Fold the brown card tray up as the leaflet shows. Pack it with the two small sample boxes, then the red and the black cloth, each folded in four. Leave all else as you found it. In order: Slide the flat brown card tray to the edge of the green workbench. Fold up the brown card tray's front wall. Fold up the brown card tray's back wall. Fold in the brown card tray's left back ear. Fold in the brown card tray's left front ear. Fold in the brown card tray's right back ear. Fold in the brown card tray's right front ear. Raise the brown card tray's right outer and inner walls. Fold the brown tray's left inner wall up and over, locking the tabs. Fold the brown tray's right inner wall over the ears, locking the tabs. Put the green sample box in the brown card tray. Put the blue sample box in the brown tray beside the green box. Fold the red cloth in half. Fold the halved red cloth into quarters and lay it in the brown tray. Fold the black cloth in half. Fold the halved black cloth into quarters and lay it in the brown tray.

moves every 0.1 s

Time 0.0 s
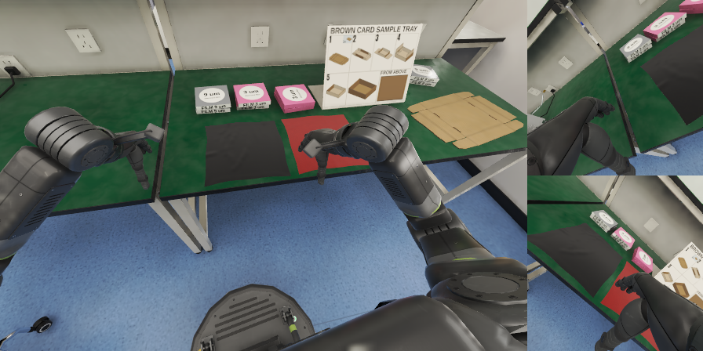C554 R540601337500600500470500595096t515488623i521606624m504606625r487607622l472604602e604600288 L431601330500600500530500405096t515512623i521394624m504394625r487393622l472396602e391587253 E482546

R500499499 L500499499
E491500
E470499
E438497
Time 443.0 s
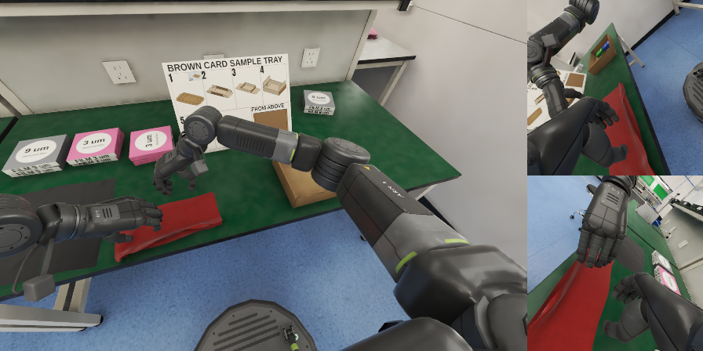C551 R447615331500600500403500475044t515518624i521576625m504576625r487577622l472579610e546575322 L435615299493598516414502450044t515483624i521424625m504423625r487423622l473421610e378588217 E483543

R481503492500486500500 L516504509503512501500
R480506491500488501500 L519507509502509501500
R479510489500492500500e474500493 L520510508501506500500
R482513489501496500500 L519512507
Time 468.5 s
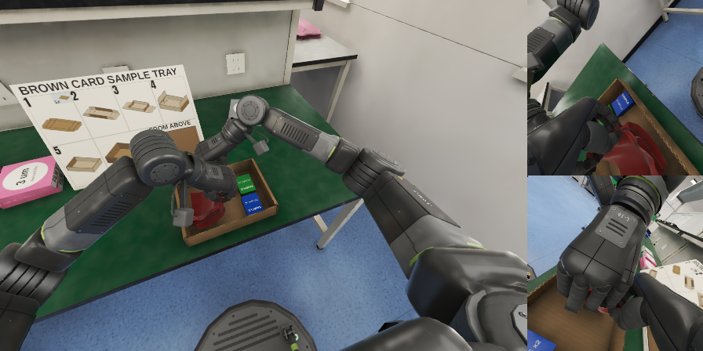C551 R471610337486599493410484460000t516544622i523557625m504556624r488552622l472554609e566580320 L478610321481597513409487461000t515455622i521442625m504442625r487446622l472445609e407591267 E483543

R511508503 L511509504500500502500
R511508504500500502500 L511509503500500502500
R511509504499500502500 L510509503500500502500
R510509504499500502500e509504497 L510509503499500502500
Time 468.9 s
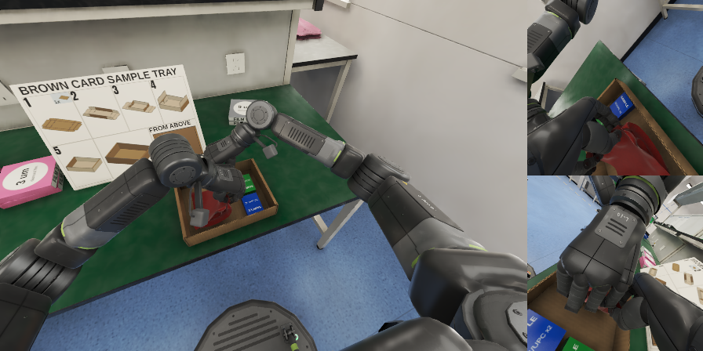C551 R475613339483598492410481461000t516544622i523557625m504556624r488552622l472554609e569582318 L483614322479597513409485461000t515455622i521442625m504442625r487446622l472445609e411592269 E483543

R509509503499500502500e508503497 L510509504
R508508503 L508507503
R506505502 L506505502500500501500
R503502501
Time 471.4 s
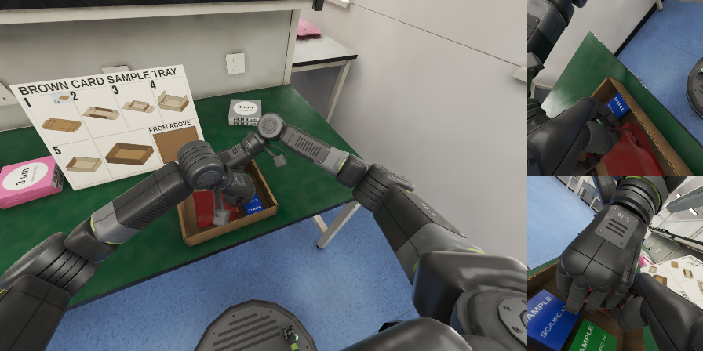C551 R479622341476596489412474461000t516544622i523557625m504556624r488552622l472554609e573587315 L486622324471595509411477462000t515455622i521442625m504442625r487446622l472445609e417593272 E483543

R500505499499500502500 L500506499
R500505499 L500506499500500501500
R500505499499500501500 L500505499499500501500
R500503499 L500503499
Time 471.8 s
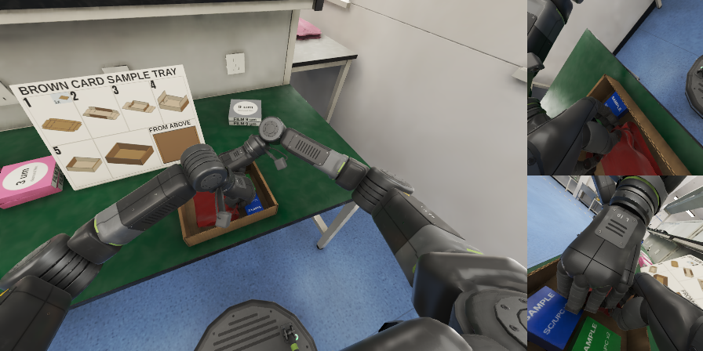C551 R479624341474596488412472461000t516544622i523557625m504556624r488552622l472554609e573589314 L487624324470595509411475462000t515455622i521442625m504442625r487446622l472445609e417594272 E483543

R500501499
Lt502490496i500508498m500503499
Lt502486494i500510497m500504498
Lt503483492i499512496m501505498
Lt503480490i499513495m501506497r500501500
Lt504477488i499515494m501507497
Lt504476487i499516493
Rt502521490i497485494m501494498l500501500 Lt503479489i499514494m500506497r500499500
Rt501509496i498492497m501498499r500503500l500504500 Lt502491496i499508497m500503499r500497500l500497500
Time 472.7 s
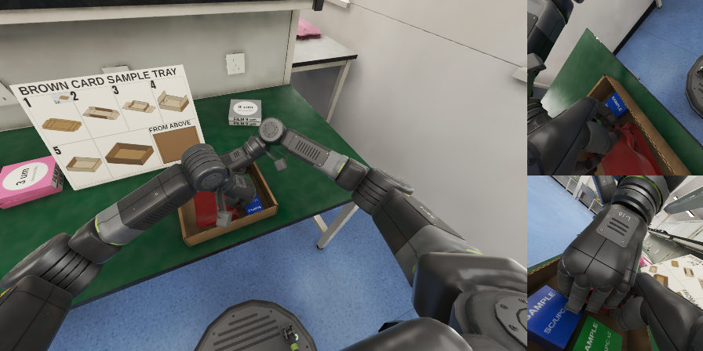C551 R479624341474596488412472461000t516545622i522557625m504556624r488552622l472554609e573589314 L487624324470595509411475462000t515454622i522443625m504443624r487447622l472445609e418594272 E483543

Rt499495502i499499500m500502501r500506500l500506500 Lt500506501i499501499m500499500r500494500l500495500
Rt499490503i500502500m500503501r500507500l500506500 Lt500511503i499498501m500497501r500494500l500494500
Rt500489503i499502500m500503501l500504500 Lt500512503i499497501
Lt500508502m500496501
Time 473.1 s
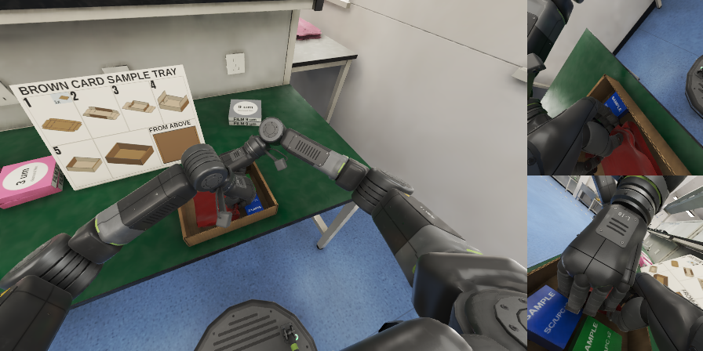C551 R479624341474596488412472461008t515536624i521559625m504559625r488559622l472561609e573589314 L487624324470595509411475462007t515464624i521441626m504443624r487440622l472438609e418594272 E483543

Rt500498500i500501500l500501500 Lt500502500
hold
Rt500496499i500504500m500504500r500505500l500505500 Lt500504500i500496500m500491502r500495500l500495500
Ri500505500m500505500l500505500 Lm500489502
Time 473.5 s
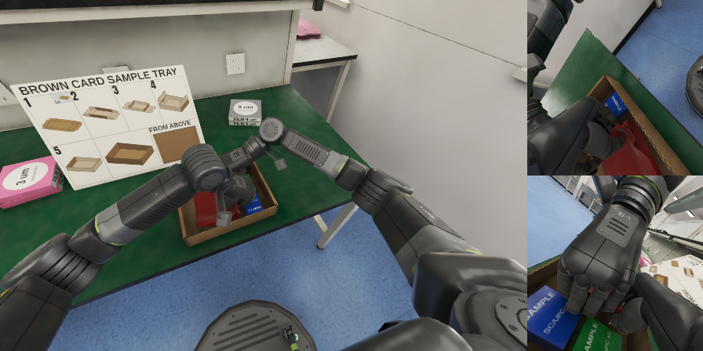C551 R479624341474596488412472461015t515532624i521562625m504562625r488562622l472564609e573589314 L487624324470595509411475462014t515468624i521438626m504441624r487437622l472435609e418594272 E483543

Rt500496500l500504500 Lm500488502
Lm500489502
hold
Lm500492502
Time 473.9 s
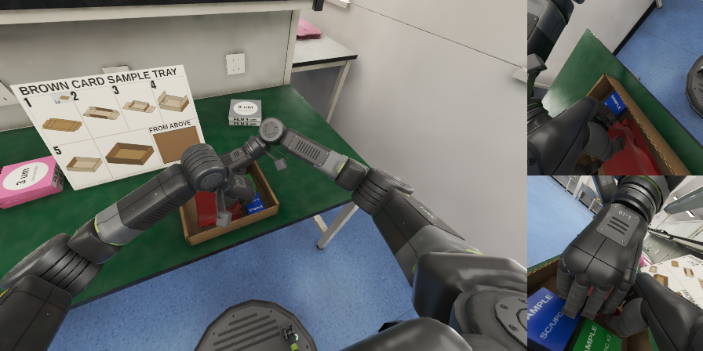C551 R479624341474596488412472461020t515529624i521564625m504565625r488565622l472567609e573589314 L487624324470595509411476462020t515470625i521436626m504434625r487435622l472433609e418594272 E483543

hold
Lm500494502
Lm500495502
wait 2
R500496500i500501500r500501500l500501500 L500499499t500501500i500499500r500499500l500499500
R500494500t500499500m500501500 L500497499i500498500
R500491499r500501500 L500494499
R500491499t500498500i500501500m500502500r500502500l500502500 L500491499t500502500i500498500m500497501r500499500l500499500
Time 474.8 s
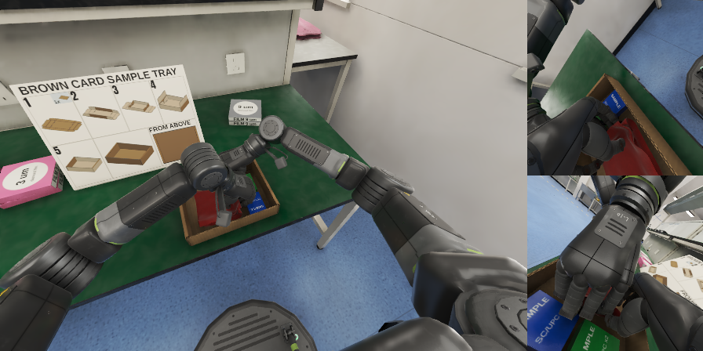C551 R479623341474596488412472461022t515528624i521565625m504565625r488566622l472568609e573589314 L487623324470595508411475462024t515471625i521434626m504430627r487434622l472432609e418593273 E483543

R501489499i500501500 L502489500m500501500r500499500
R503489500t500498500i500502500m500502500r500502500l500502500 L504489501t500502500i500498500m500502499r500498500l500498500
R505488501 L505488501m500503499
R506486502t500498500i500502500m500502500r500502500l500502500 L505486501t501502500m500501499r500498500l500498500
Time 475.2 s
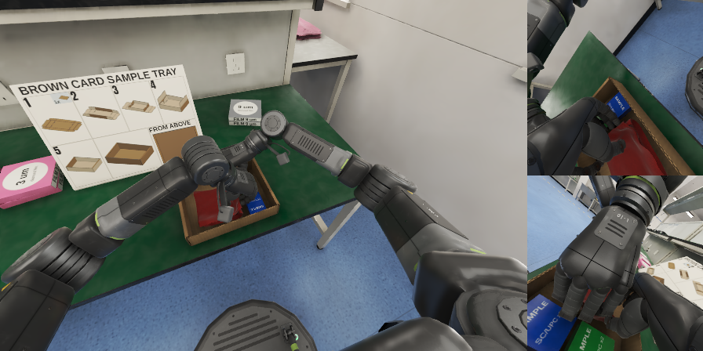C551 R480619341474596488412472461026t515526624i521567625m504567625r487568622l472570609e575587315 L488619325470595508411475462026t514473625i521432626m504431626r487432622l472431609e419592275 E483543

R504482502502500497500 L503482500502500497500
R502478502503500494500t500498500i500502500m500502500r500502500l500502500 L500479498503499494500i500499500r500498500l500498500
R500476501504500491500 L498478496503499492500t500501500i500498500m500499500
R500476501504501491500e495477511 L496479496503499491500
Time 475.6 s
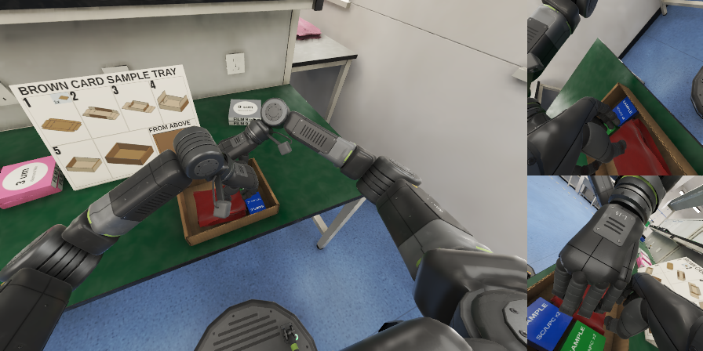C551 R482612342481598491410479461030t515524624i521569625m504570625r487570622l472572609e574582317 L489612324476596511410482461029t515475625i521431626m504431626r487430622l472429609e418590275 E483543

R501481502504503492500 L492483495503496493500
R502485503502506494500 L487486493502492494500t500501500m500499500l500499500
R503488504501508494500 L479488489501490495500
R503489505502508495500t500499500i500501500m500501500r500501500l500501500 L472489486501490495500t500501500r500499500
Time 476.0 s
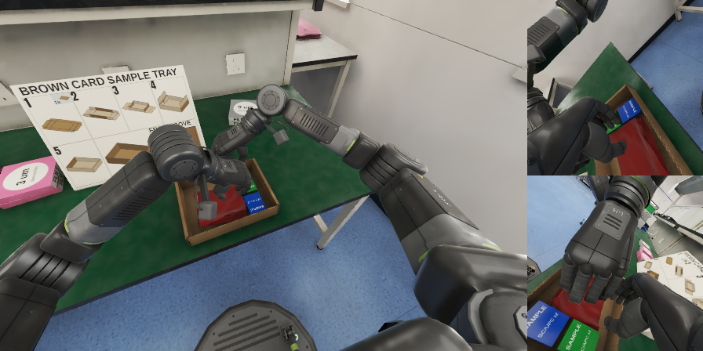C551 R483606344490599496406489466030t515524624i521569625m504570625r487570622l472572609e574576320 L485606322483598512412491453030t515476625i521430626m504430626r487430622l472428609e412591271 E483543

R503490505502508495500 L466491483501490496500t500501500
R502492504502508495500 L464492483500490496500
R501493504502508494500 L465493484500490495500
R500494503502508495500 L467493486500490495500t500501500i500499500m500499500l500499500
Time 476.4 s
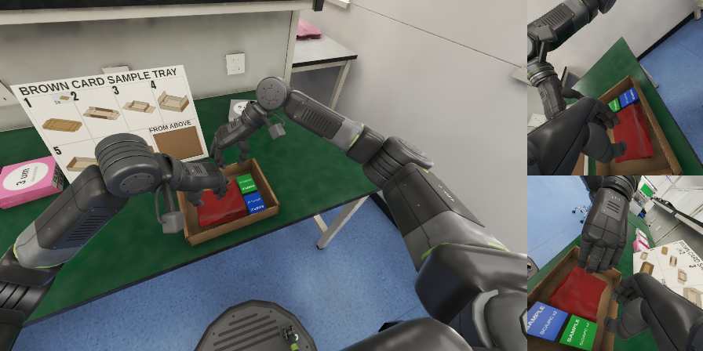C550 R484603347497600499403497477032t514523624i521570625m504571625r487571622l472573609e575572321 L471603316488599511419497441031t515477625i521430626m504430626r487429622l472428609e401593261 E483543

R498494502501511497500 L471495489500488497500
R498495502500515499500 L474495492499487498500
R497496501500517500500 L474496495499486498500
R496496500500517500500t501499500i500501500l500501500 L474496497499485498500r500499500
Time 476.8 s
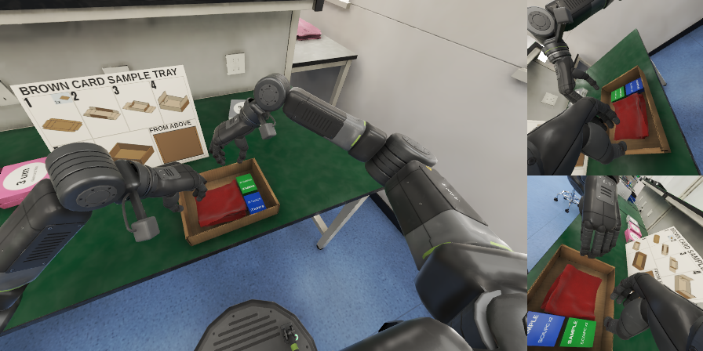C550 R483601348499600500400499495032t514523624i521570625m504571625r487571622l472573609e576571321 L461601313491599509430500428033t515477625i521429626m504429626r487429622l472427609e394593253 E483543

R494496499500517500500 L473496499498485498500
R494496499500517500500 L473496501498485499500
R494497499500517500500e501495502 L473497503499486499500
R494497499500517500500 L474497504499486499500
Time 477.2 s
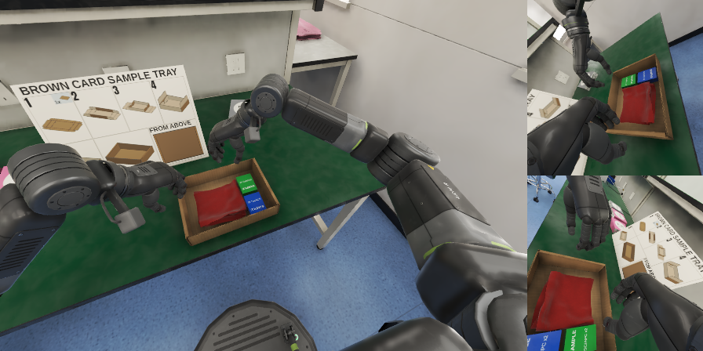C551 R481600348500600500402500518033t515523624i521571625m504571625r487571622l472574609e577569321 L450600313492599505446500416033t515477625i521429626m504429626r487428622l472427609e390592247 E483543

R494497499500517500500 L476497505499485498500
R494497498500517500500m500501500r500501500 L477497506499485498500t500501500i500499500m500499500l500499500
R495498497500517500500 L480498507499485498500
R496498498501517500500 L481498507499486498500
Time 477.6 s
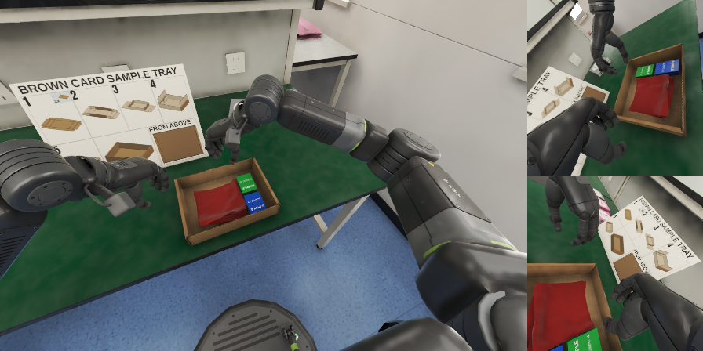C551 R479599347500600500408500540034t515523624i521571625m504571626r487572622l472574609e576568322 L441599315494600502464500407034t515478625i521429626m504428626r487428622l472426609e388591244 E483543

R496498498501516500500 L484499507499487499500
R497498498500515500500 L485499507500488499500
R497499498500515500500t500499500 L487498508500488499500
R498499498500515500500i500501500l500501500 L487498507500489499500r500499500
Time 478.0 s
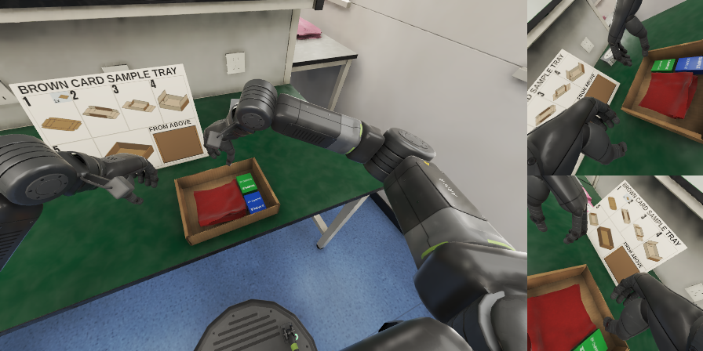C551 R477599347500600500419500559034t515522624i521571625m504572626r487572622l472574609e574568322 L435599318496600501481500402035t515478625i521428626m504428626r487428622l472426609e387591244 E483543

R497499498500515500500 L488499507500489500500
R498499498500515500500 L487499508501489500500
R498499498500515500500 L488499508501489499500
R498499498500515500500t500499500m500501500r500501500 L488499508500489499500t500501500l500499500
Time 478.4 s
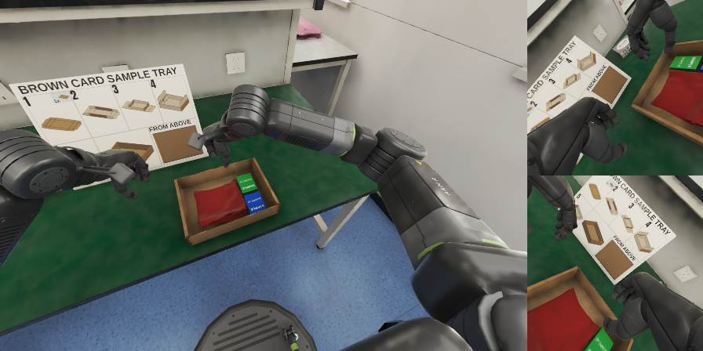C551 R476599346499600500433500574035t515522624i521572625m504572626r487572622l472574609e570569323 L430599322497600501496500400035t515478624i521428626m504428626r487427622l472426609e387590244 E483543

R498499498500515500500 L489499508500489499500
R498499498501515500500 L490499509500489500500
R499499498501515500500 L491499509501489500500
R499499498500515500500e487497502 L491499510500488499500
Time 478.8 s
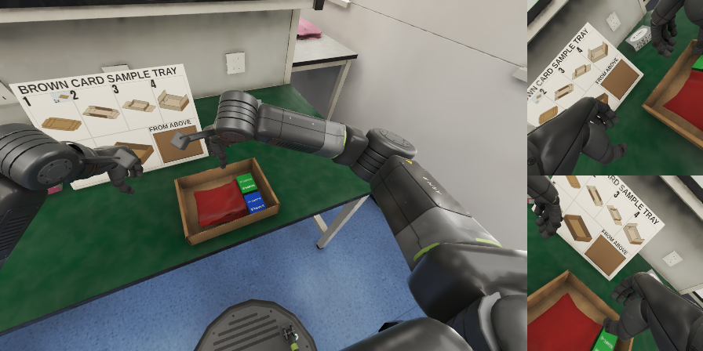C551 R475599346499600501449499586036t515521624i521572625m504573626r487573622l472574609e566569323 L425599325498600500511500401035t515479624i521428626m504428626r487427622l472425609e389590246 E483543

R499499498500514500500 L492498510501488499500
R499499499500513500500 L493498510500489499500
R500499499500509500500 L496499506
R501499499
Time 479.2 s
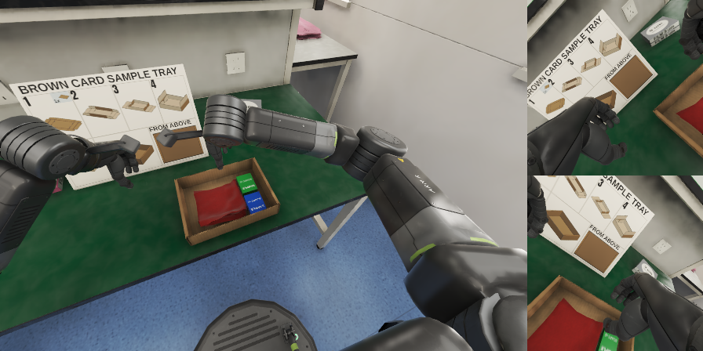C551 R475599346499600500465499594036t515521624i521572625m504573626r487573622l472574609e562569324 L422599329499600500524500403035t515479624i521428626m504428626r487427622l472425609e390590249 E483543

hold
hold
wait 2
L501498500
L502498500
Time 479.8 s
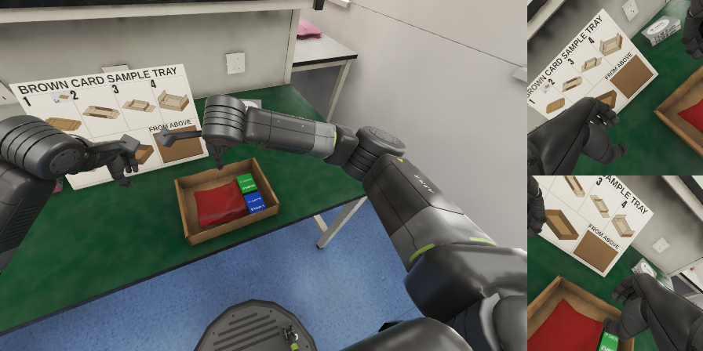C551 R475599346499600500466499594036t515521624i521572625m504573626r487573622l472574609e561569324 L422599329499600500524500403035t515479624i521428626m504428626r487427622l472425609e390590249 E483543

R502499499
hold
hold
hold
B500501500
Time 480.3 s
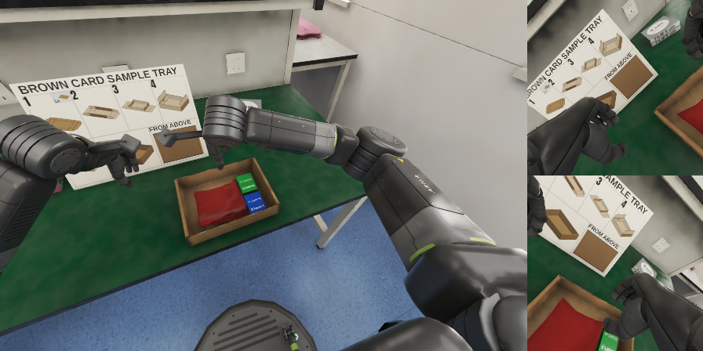C551 R475599345499600500466499594036t515521624i521572625m504573626r487573622l472574609e562569324 L422599329499600500524500403035t515479624i521428626m504428626r487427622l472425609e390590249 E483543

B499506500
B498512501
B498519501
B497525502
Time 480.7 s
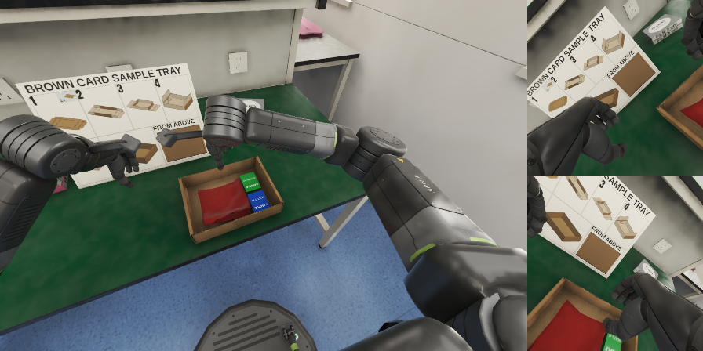C551 R475599345499600500466499594036t515521624i521572625m504573626r487573622l472574609e561569324 L422599329499600500524500403035t515479624i521428626m504428626r487427622l472425609e390590249 E483543

R498499499500500499500 B496532502
B496537503
B495542503
B494548504
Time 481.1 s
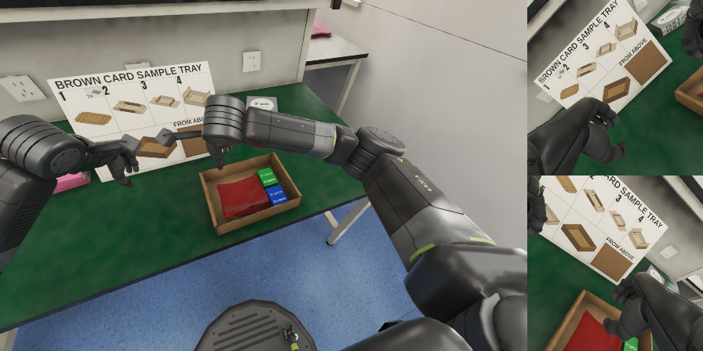C551 R475599345500600500466500594036t515521624i521572625m504573626r487573622l472574609e561569324 L422599329499600500524500403035t515479624i521428626m504428626r487427622l472425609e390590249 E483543

B494552504
B493557505
B493560505
B492564505
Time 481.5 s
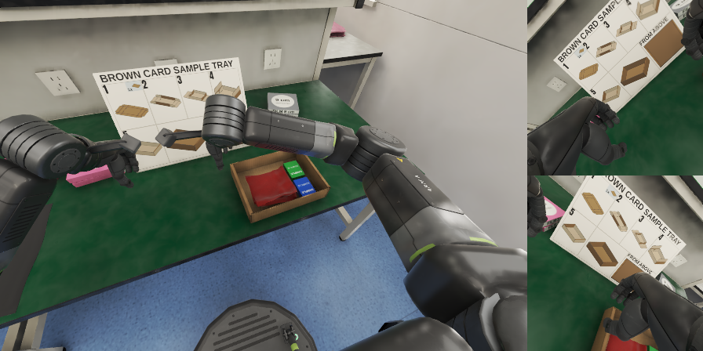C551 R475599345500600500466500594036t515521624i521572625m504573626r487573622l472574609e561569324 L422599329499600500524500403035t515479624i521428626m504428626r487427622l472425609e390590249 E483543

B492566505
B492569505
B491571505
B491571505
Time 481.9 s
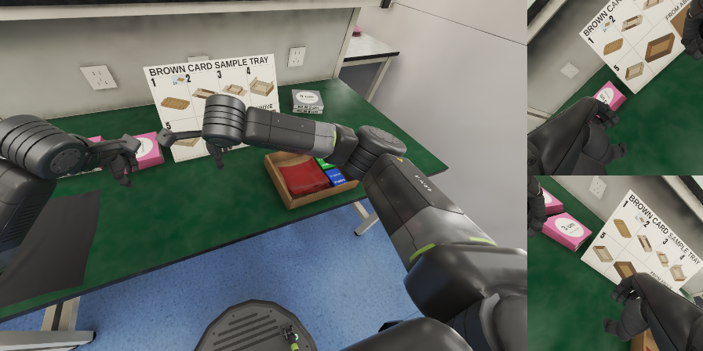C551 R475599345500600500466500594036t515521624i521572625m504573626r487573622l472574609e561569324 L423599329499600500524500403035t515479624i521428626m504428626r487427622l472425609e390590249 E483543

B491572505
B492571505
B491570506
L501499500 B491569506
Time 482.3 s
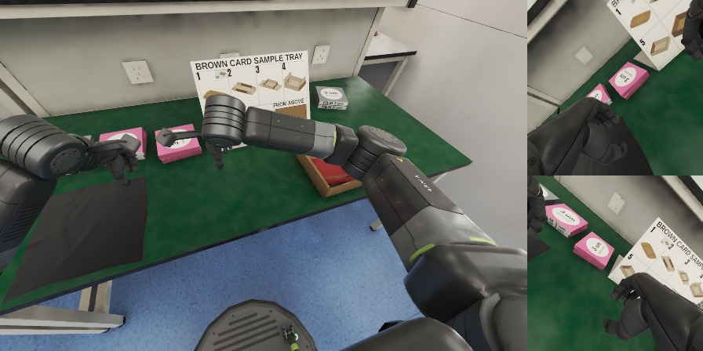C551 R475599346500600500466500594036t515521624i521572625m504573626r487573622l472574609e561569324 L422599329499600500524500403035t515479624i521428626m504428626r487427622l472425609e390590249 E483543

R501499499 B492567505
B493564504
B493561504
B493557505
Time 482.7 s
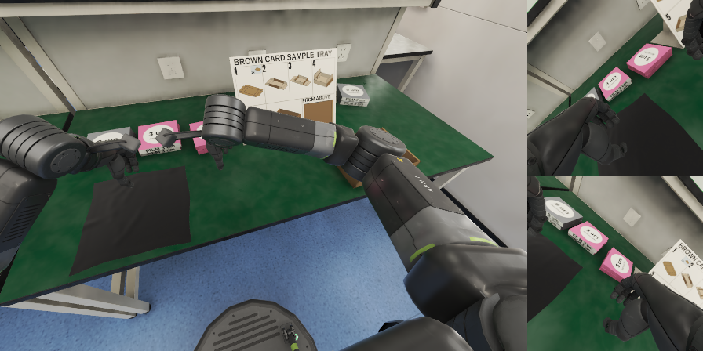C551 R475599346500600500466500594036t515521624i521572625m504573626r487573622l472574609e562569324 L423599329499600500524500403035t515479624i521428626m504428626r487427622l472425609e391590249 E483543

B493553504
B494548504
B495543503
B495538503
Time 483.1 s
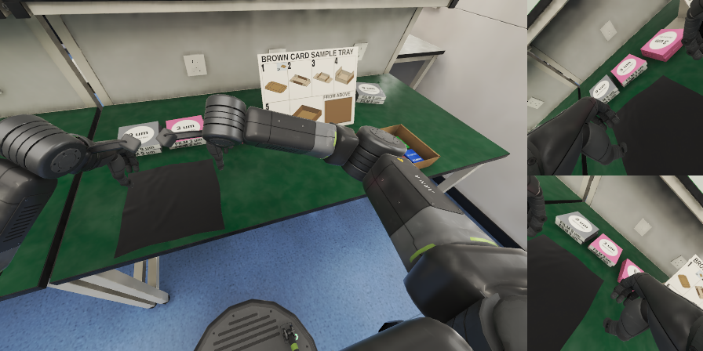C551 R475599346500600500466500594036t515521624i521572625m504573626r487573622l472574609e562569324 L423599329499600500524500403035t515479624i521428626m504428626r487427622l472425609e391590250 E483543

B496532502
B497526502
B498520502
B498513501
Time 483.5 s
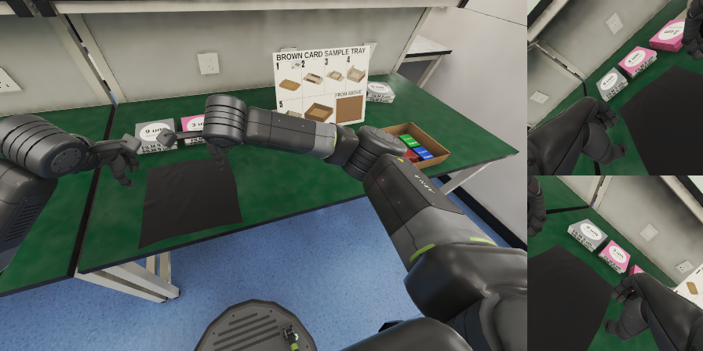C551 R475599346500600500466500594036t515521624i521572625m504573626r487573622l472574609e562569324 L423599330499600500524500403035t515479624i521428626m504428626r487427622l472425609e391590250 E483543

B499507500
hold
hold
hold
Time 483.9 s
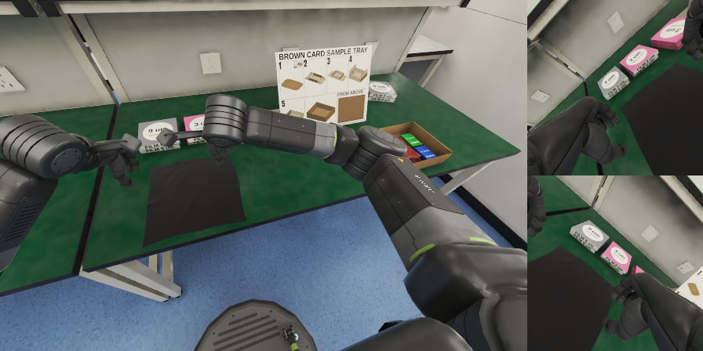C551 R475599346500600500466500594036t515521624i521572625m504573626r487573622l472574609e562569324 L423599329499600500524500403035t515479624i521428626m504428626r487427622l472425609e390590250 E483543

hold
R500499499 L500499499
R502503500 L502502500
R504507501l501501500 L504507501i500499500m500499500
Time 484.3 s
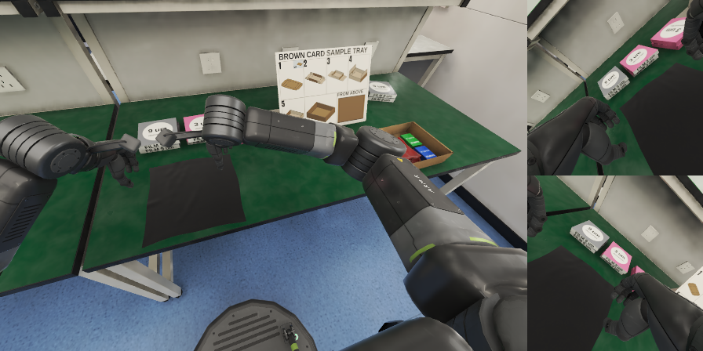C551 R475599346500600500466500594036t515521624i521572625m504573626r487573622l472574609e562569324 L423599329499600500524500403035t515479624i521428626m504428626r487427622l472425609e391590249 E483543

R506513502 L507513502
R507517503l500501500 L507517503501500500500
R507520503 L507519503
R506520502t500499500i500501500m500501500r500501500 L506520503t500501500r500499500l500499500
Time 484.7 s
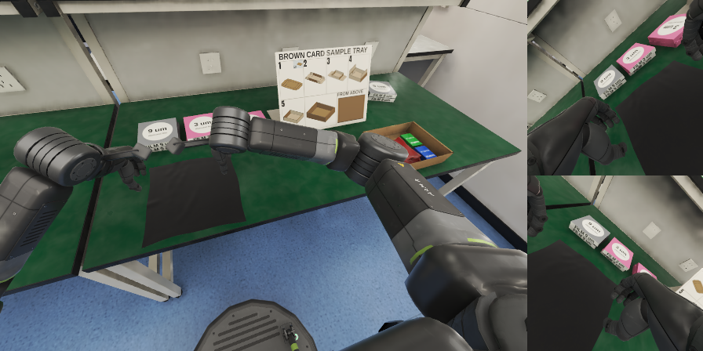C551 R477606347500600500466500594036t515521624i521572625m504573626r487573622l472575609e564572323 L425606331499600500524501403036t515479624i521427626m504427626r487427622l472425609e392594248 E483543

R505519502 L506519502
R505519502 L505519502501500500500
R504519502501501500500 L505519501
R503520501l500501500 L504519501i500499500m500499500
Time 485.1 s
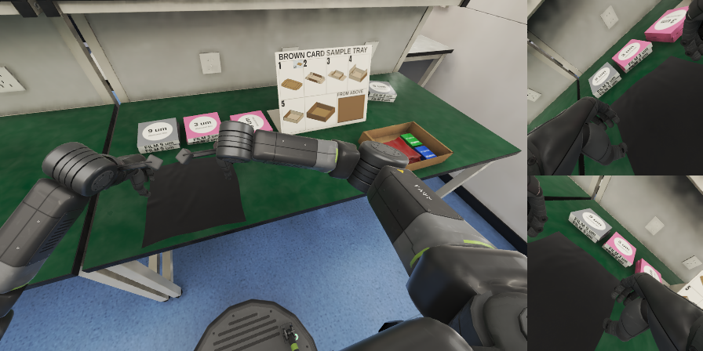C551 R479614348500600500466500594038t515520624i521573625m504574626r487574622l472575609e566576321 L427614332499600501524501403037t515479624i521427626m504427626r487426622l472424609e394597246 E483543

R502520500 L503520500
R502520499e503507497 L501520500501500500500
R502520499 L501520500
R501519499 L500519500
